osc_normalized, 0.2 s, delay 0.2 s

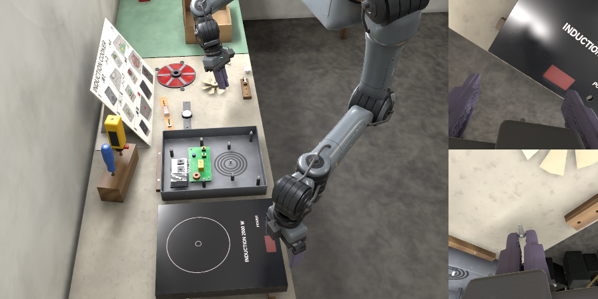R 199 -327 870, -16 33 -93, -80 -59 -7, 8. L 280 399 935, 0 0 -100, 17 -98 0, 94. Base. Camera 595 902 1900, -21 -65 -73, -95 31 0

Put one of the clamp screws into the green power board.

[0.202, 0.247, 0.001, 0.132, 0.070, -0.292, 0.85, 0.000, 0.000, 0.000, 0.000, 0.000, 0.000, -1.00, 0.000, 0.000, 0.000]
